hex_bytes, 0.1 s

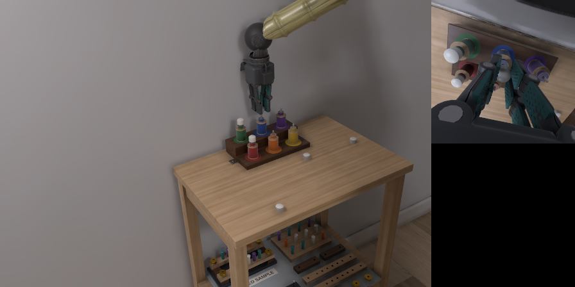R 97 625 1300, 0 100 0, 89 0 46, 18. Base. Camera 776, -4 50 86, 100 8 0

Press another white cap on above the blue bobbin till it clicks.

7FB7FF817800800800EE3800800800
